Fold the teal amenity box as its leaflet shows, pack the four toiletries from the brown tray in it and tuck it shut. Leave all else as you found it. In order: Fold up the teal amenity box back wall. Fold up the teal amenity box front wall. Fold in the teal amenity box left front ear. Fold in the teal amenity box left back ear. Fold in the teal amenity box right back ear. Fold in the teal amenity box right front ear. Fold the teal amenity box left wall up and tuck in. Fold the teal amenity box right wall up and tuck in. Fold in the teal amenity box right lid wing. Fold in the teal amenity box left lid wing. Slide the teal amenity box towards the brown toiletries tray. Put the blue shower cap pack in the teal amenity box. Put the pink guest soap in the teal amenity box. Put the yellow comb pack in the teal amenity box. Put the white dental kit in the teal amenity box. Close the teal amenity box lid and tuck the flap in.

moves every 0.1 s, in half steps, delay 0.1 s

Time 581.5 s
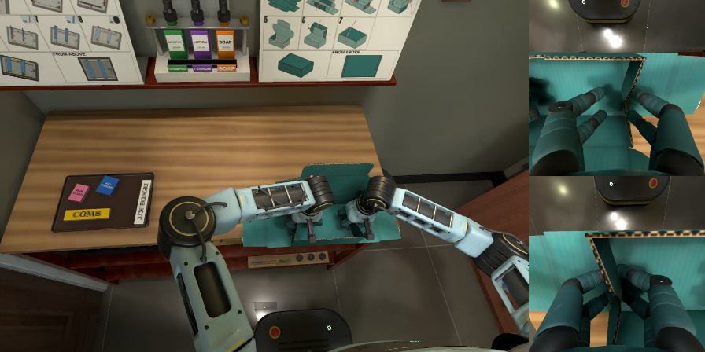C562 R581711327500600500400500494000t518493628i519506629m481507629r481494628e647657289 L539697324500600507400500494030t518523631i519477631m481478631r481523631e471619289

L429452458494502437500t500483494i500524491m500525490r500475490
L397474446494502415500t500480491i500530486m500530485r500470485
L378494443497498408500t500506502i500492503m500492503r500508503
L362518445502494411500t500512505
L354540447506490418500i500484506
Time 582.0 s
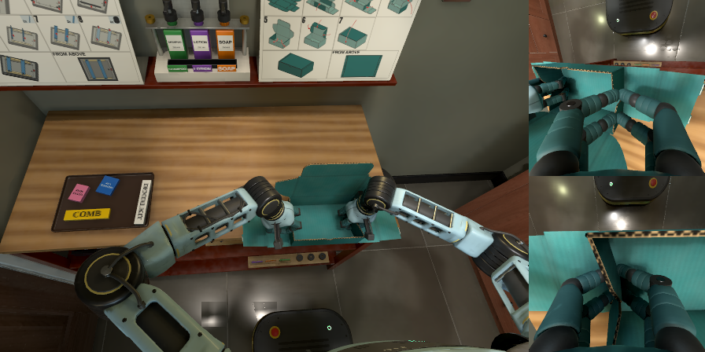C562 R581711327500600500400500494000t518493628i519506629m481507629r481494628e647657288 L524689315544590503410544495000t518510627i519496625m481494626r481507626e445623263

L351562452509488423500
L355580459511488429500
R506512498t501514493m499474482 L375604470509490448500
L401618478507492469500m500499500
L443590486
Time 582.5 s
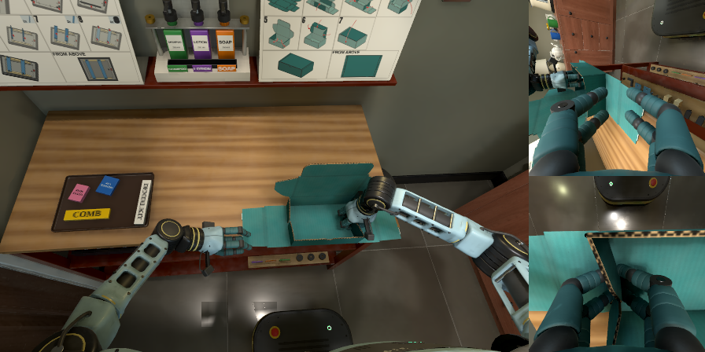C562 R581711327500600500400500494000t518493628i519506629m481507629r481494628e647657289 L493702306585552511449586493024t518520631i519480631m481481631r481520631e437628239

L475548490
hold
hold
hold
L504530499
